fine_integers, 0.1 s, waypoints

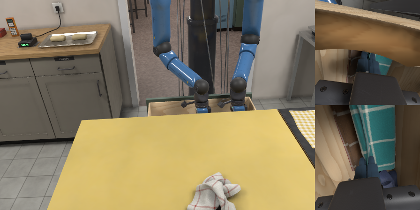R 334 -54 647, 18 0 -98, 98 1 18, 6. L 331 124 645, 17 0 -98, 98 0 17, 4. Base. Camera 1492 -210 1547, -84 -4 -54, -1 100 -7
33383,-5376,64691,21226,21336,1920,604,33117,12405,64508,21312,21275,1851,436,0,0,0

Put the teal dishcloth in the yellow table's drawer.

33165,-5379,64480,21348,21425,1714,653,32863,12466,64299,21415,21371,1685,0,5,-55,-3
